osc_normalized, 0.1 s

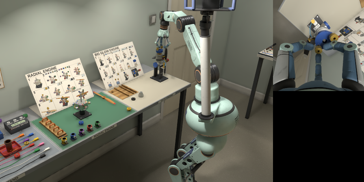R 443 -419 1070, 3 6 -100, 100 0 3, 29, tips 0 -23 132, 19 11 132, -19 11 132. Base. Camera -357 1651 1871, 39 -79 -48, -89 -45 2

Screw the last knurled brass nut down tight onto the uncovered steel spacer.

[0.000, 0.000, 0.000, -0.013, -0.012, 0.334, 0.59, 0.000, 0.000, 0.000, 0.000, 0.000, 0.000, 0.000, 0.000, 0.000, 0.000, 0.000, 0.000]
